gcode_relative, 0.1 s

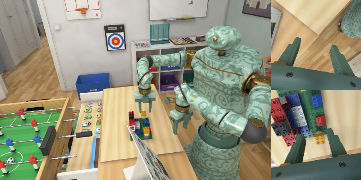R 560 -94 158, 1 1 -100, -92 39 0, 43. L 482 121 151, 0 0 -100, -99 -12 0, 60. Base. Camera 974 661 780, -37 -79 -49, -89 45 -4

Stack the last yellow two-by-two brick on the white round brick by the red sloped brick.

T1 G91 G1 X-9.0 Y-19.6 Z4.7 A-0.2 B-0.2 C0.0 S73.1
